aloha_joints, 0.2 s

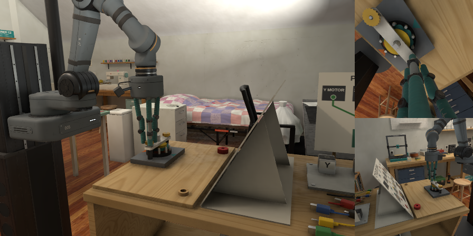R joints 4 -5 9 128 -13 50 -108, 479 -8 94, 0 0 -100, 100 9 0, 25. Torso joints 729. Base. Camera 891 -716 330, -40 90 -20, 92 40 -2
[0.072, -0.080, 0.150, 2.241, -0.223, 0.873, -1.889, 0.19, 0.729, 0.000, 0.000, 0.000]

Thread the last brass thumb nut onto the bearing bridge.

[0.031, -0.017, 0.156, 2.242, -0.220, 0.864, -1.646, 0.16, 0.729, 0.000, 0.000, 0.000]
